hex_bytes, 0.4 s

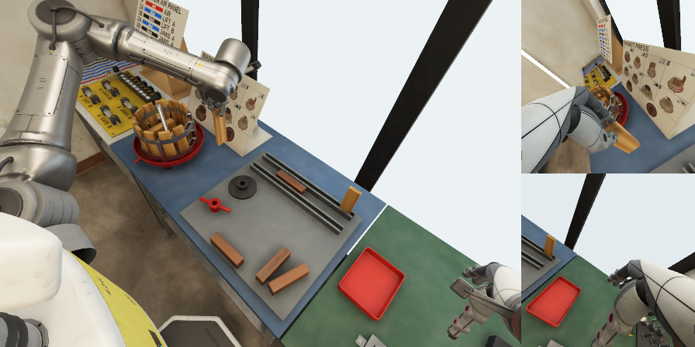R 377 477 111, 0 100 0, 71 0 70, 104, tips 9 -10 133, 25 112 135, 7 113 135, -11 113 131. L -121 493 671, 1 100 -1, 70 -1 -71, 7, tips 16 -37 134, 25 -61 135, 7 -60 135, -11 -46 60. Base. Camera 782, 3 77 64, 100 -3 0

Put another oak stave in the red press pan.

8028008008008008000008008008008008008008008008008008008007423DD7388107FE45CFFF80080080080780C7FA800800800800800800800800800
